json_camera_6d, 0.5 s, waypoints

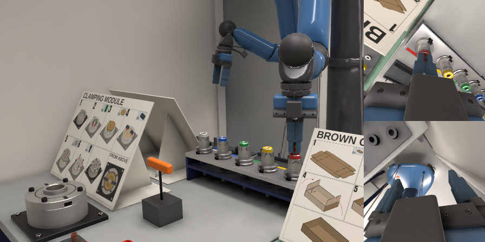R 162 -166 1680, -13 98 17, -24 -20 95, 94. L 265 60 919, 5 98 21, -93 -3 36, 5. Base. Camera 427, -5 -98 -21
{"right": {"position": [0.162, -0.166, 1.680], "rotation": [-0.963, -0.084, -0.258, -0.238, -0.197, 0.951], "gripper": 0.094}, "left": {"position": [0.265, 0.060, 0.919], "rotation": [-0.354, 0.212, -0.911, -0.934, -0.030, 0.356], "gripper": 0.005}, "base": [0.000, 0.000, 0.000]}

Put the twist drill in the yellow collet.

{"right": {"position": [0.162, -0.166, 1.680], "rotation": [-0.963, -0.084, -0.258, -0.238, -0.196, 0.951], "gripper": 0.094}, "left": {"position": [0.265, 0.061, 0.919], "rotation": [-0.354, 0.211, -0.911, -0.934, -0.030, 0.356], "gripper": 0.019}, "base": [0.000, 0.000, 0.000]}
